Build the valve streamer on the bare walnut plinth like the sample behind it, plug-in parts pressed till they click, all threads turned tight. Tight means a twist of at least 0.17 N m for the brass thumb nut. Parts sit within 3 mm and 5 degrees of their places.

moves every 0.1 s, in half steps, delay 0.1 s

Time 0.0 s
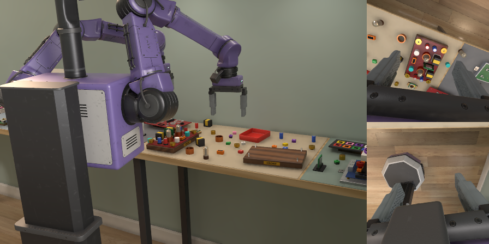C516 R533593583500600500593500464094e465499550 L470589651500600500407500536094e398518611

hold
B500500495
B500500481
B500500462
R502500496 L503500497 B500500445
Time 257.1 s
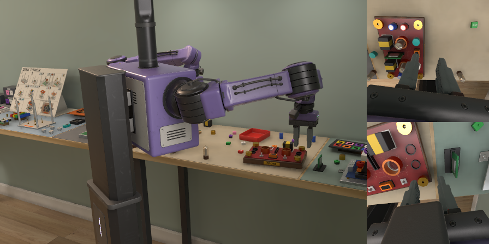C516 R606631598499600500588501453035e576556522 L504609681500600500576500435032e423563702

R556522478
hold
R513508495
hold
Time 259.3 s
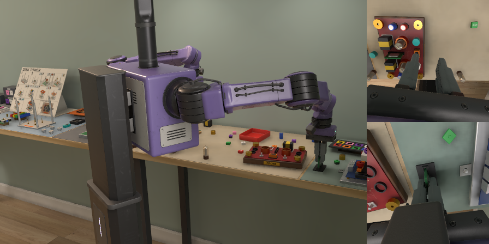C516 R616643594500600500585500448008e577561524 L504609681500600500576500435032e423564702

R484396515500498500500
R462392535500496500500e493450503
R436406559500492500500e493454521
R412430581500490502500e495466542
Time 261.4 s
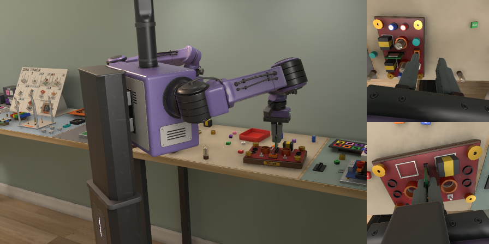C516 R583634624500600500591500460008e573555545 L504609681500600500576500435032e423563702

R500512500
R500514500
R500514500
R500514500
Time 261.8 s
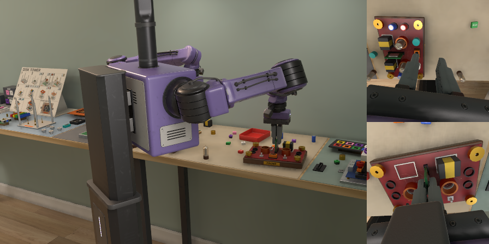C516 R583636624500600500592500460008e573556545 L504609681500600500576500435032e423563702

R498514500
R498516500
R498520500
R498522500
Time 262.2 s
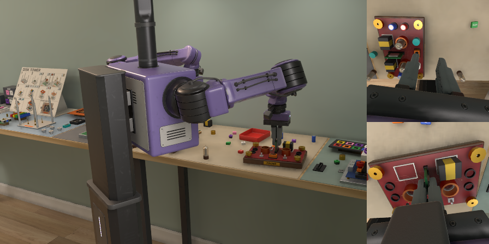C516 R583638624501600500592499460008e573556545 L504609681500600500576500435032e423563702

R500524500
R500524500e502520500
R500530500
R500534500
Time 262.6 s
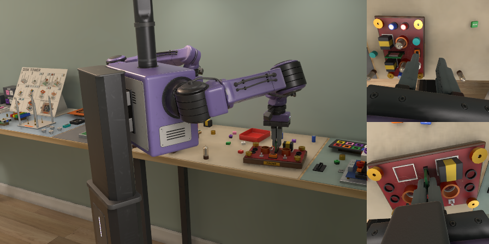C516 R583638624501600500592499460008e573557546 L503608681500600500576500435032e423563702

R500502500
hold
hold
hold
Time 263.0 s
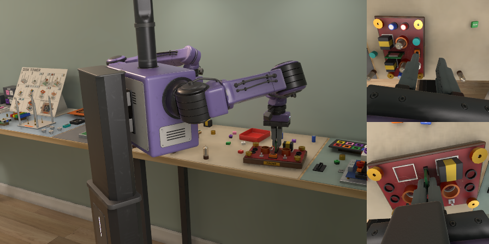C516 R583638624500600500592500460008e574557545 L504609681500600500576500435032e423564702

hold
hold
R500500500
R498496500
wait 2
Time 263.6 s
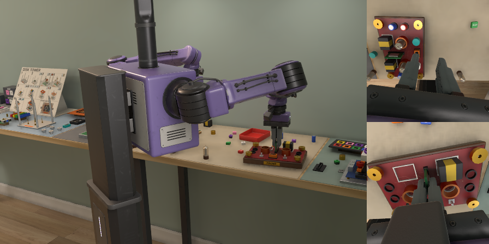C516 R583638624500600500592500460008e574557545 L504609681500600500576500435032e423564702

hold
R498496500500500502510 L498500500500500500519
R498496500500500502508
hold
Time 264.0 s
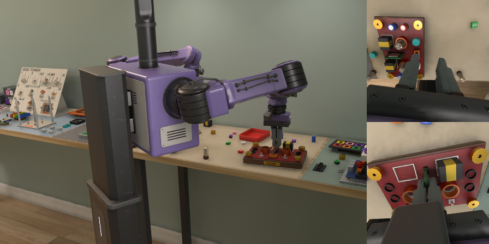C516 R583638624500600500592500460018e574557545 L504609681500600500576500435051e423564702

R500500498500500500500
R502496498 L502502502500494500500
R502474498 L506510520498468502500
R500442498 L511518541495436503500
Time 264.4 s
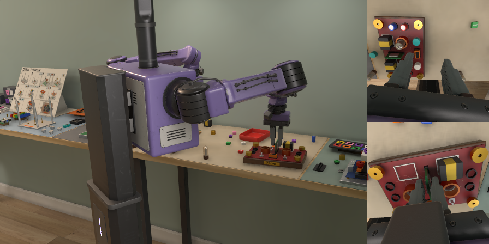C516 R583638624500600500592500460016e574556545 L504609681500600500577500436051e423564702

R498408489 L516528559493410505500
R498388473 L517532569491394504500
R495396438e500440426 L519534572489388502500
R493416400e503452392 L520534574490386500500
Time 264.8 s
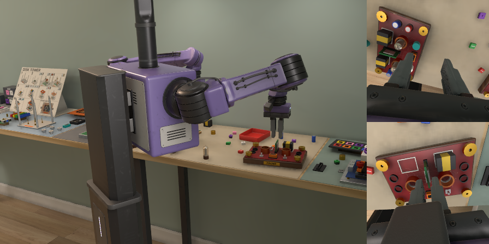C516 R583625622500600500592500460016e573548540 L506613690498600496597500475051e424564702

R492442369e503468366 L521534572490386498500
R490460352e496480352 L522534575490386498500
R489472346e487492348 L522534575491384496500
R487476346e477502345 L524536577493384494500
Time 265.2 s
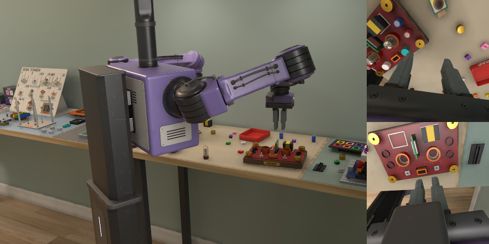C516 R582615604500600501592500460016e573544519 L510618701503599490594500534051e424564702

R488478344e466512347 L524534577493384492500
R488478344e456522349 L523534579493386492500
R488480344e445536351 L523534579496386491500
R489480348e436548355 L523534581496386491500
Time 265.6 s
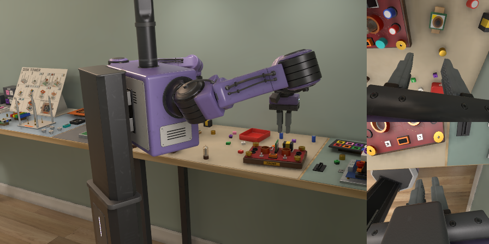C516 R581612581500600501592500460016e567546495 L513623712512599491558500581051e424565702

R490482361 L523534581498386489500
R490484381 L523534583499386487500
R491490418 L523534583501386488500
R494496454 L522534585503384488500e519506506
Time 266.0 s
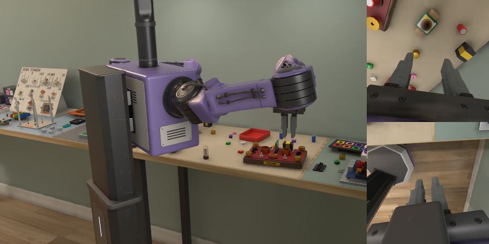C516 R579609561500600501592500460016e557554478 L517628724520598499503500600051e425566703

L520534586505384489500e527508508
L520534586507386489500e535508508
L519532582508390492500e541504509
L517528573508400492500e546502506
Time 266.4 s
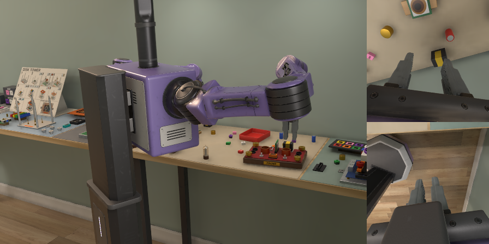C516 R579608557500600500592500460016e556556476 L520634737521597514446500584051e430567704

L511520552505428495500e536502502
L506512530505458497500
L504504511502482498500
hold
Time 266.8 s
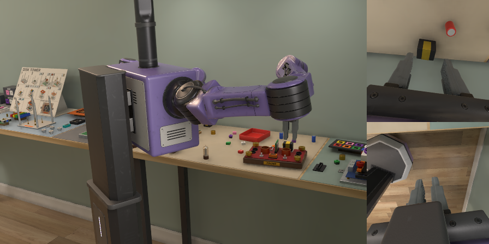C516 R579608557500600500592500460016e556556476 L521637745517596523419500559051e435567704

L500500500
hold
L500502500
L504514499
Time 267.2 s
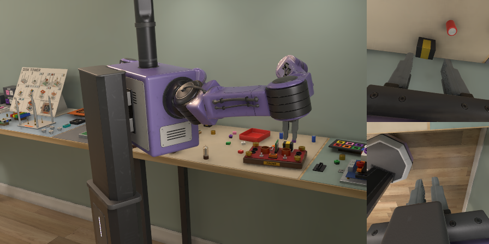C516 R579608557500600500592500460016e556556476 L521637745517596524418500557051e435567704

L507530497
L511548496500502500500
L511556498
L506546499
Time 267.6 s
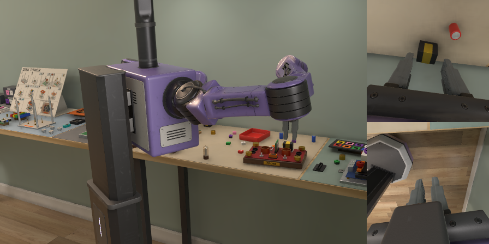C516 R579608557500600500592500460016e556556476 L523642745517596524418500557051e437568704

hold
hold
hold
hold
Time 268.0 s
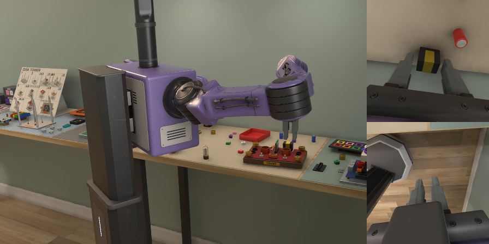C516 R579608557500600500592500460016e556556476 L523646745517596524418500557051e438569704

hold
L500500500500500500460
L500500500500500500460
L500500500500500500460
L500500500500500500490
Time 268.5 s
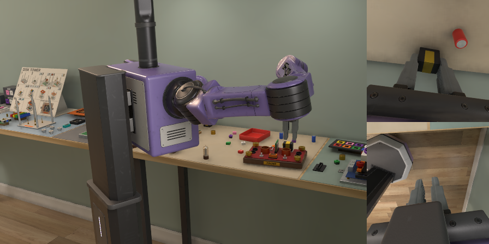C516 R579608557500600500592500460016e556556476 L523646745517596524418500557035e438569704

L500494500500500500490
L500472498500500500490
L504442493
L516418467500498500500
L531406435500496500500e498482502
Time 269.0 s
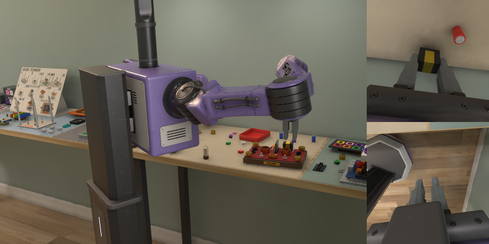C516 R579608557500600500592500460016e556556476 L523640744517596524418500557035e437567704

R500500498 L549420400500494500500
L560440378500494500500
L567462365500494500500
L568476357500494500500
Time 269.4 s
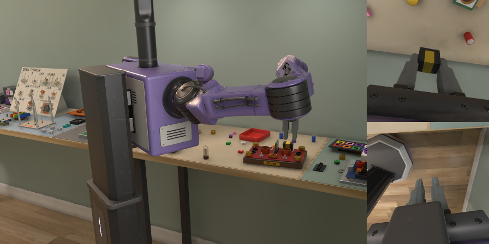C516 R579608557500600500592500460016e556555476 L530630731516595525417500555035e438565704

L569484355500494500500e568482497
L569486355500494500500e579484493
L569486355500492500500e587484488
L569486355e596484482
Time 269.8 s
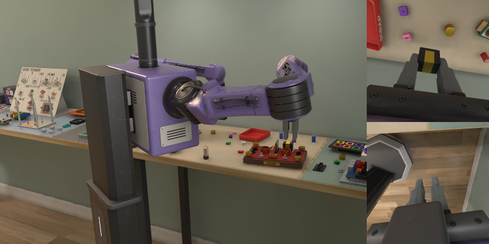C516 R579608557500600500592500460016e556555476 L542628707515595526414500552035e451562704

L569486355500492500500e602480475
L569486355500492500500e605478468
L567486355e607478460
L567486355498494498500e609474450
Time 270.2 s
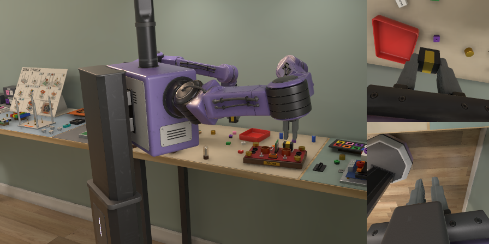C516 R579608557500600500592500460016e556555476 L552626685514595526412499548035e467559699

L567486355498494498500e609478442
L569486355500492498500e612478431
L569486355500492500500e610484422
L569488355500492500500e608486411
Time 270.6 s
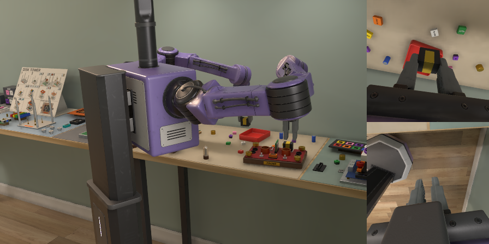C516 R579608557500600500592500460016e556555476 L562624664513595527411500545035e484555690

L569492355e601490404
L567504357500494498500e597500396
L559530372e586518400
L548558394498496498500e570536413
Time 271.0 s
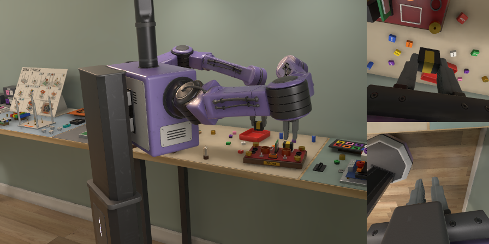C516 R579608557500600500592500460016e556555476 L573624642512595527409500542035e499555675

L532574429e548546439
L518574463498498500500
L507554487
hold
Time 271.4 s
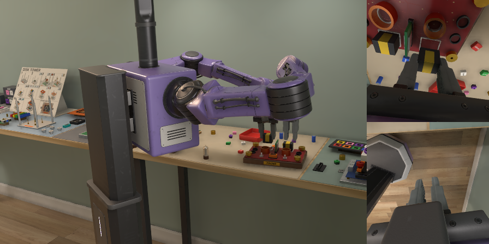C516 R579609557500600500592500460016e556555476 L577635633512596527408500540035e505561667

hold
hold
hold
hold
L498502500
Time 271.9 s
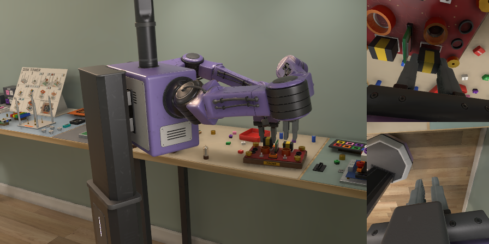C516 R579609557500600500592500460016e556555476 L577636634512596527409500540035e505562667

L496506499
L494508499
L496510499
L498512500
L498512500
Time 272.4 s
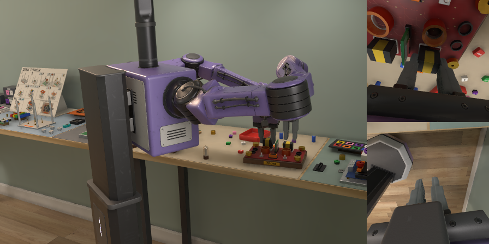C516 R579609557500600500592500460016e556555476 L576637633512596527408500540035e505562667

L500512500
L500512500
L500514500
L500498500
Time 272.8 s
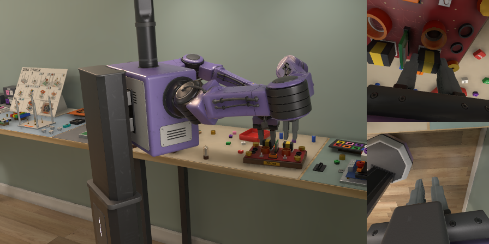C516 R579608557500600500592500460016e556555476 L576639633512596527408500540035e505563667

hold
hold
hold
hold
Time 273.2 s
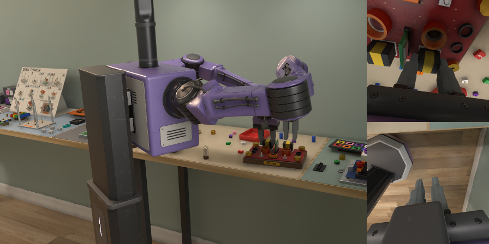C516 R579609557500600500592500460016e556555476 L576639633512596527409500540035e505562667

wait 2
L500500500
L500504500
L498508500
L498514500
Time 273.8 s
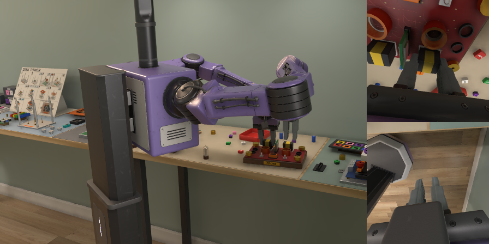C516 R579608557500600500592500460016e556555476 L576639633512596527408500540035e505562667

L498518500
L498524500
L498528500
L500534500
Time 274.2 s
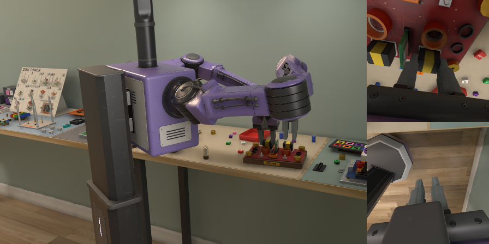C516 R578608557500600500592500460016e556555476 L576639633513595528408501540035e505562666

L500538500
L502500500500500502500
L500500500
hold
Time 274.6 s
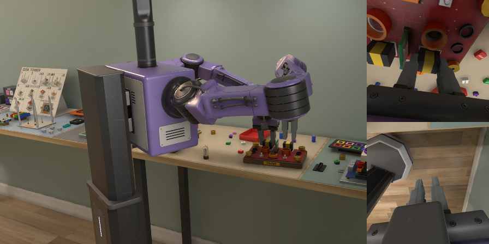C516 R578608557500600500592500460016e556555476 L576639633513595528409501540035e506562666

hold
hold
hold
L498498500498500502500
